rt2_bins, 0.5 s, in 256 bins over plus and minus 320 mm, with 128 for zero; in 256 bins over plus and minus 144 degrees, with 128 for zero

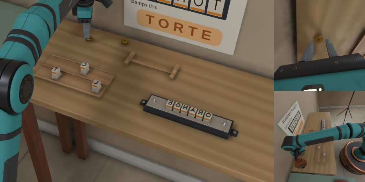R 920 78 42, 0 0 -100, -94 -34 0, 38. Camera -122 -441 897, 67 21 -71, 32 -95 2

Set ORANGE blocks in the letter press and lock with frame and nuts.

0 128 127 127 128 128 128 166
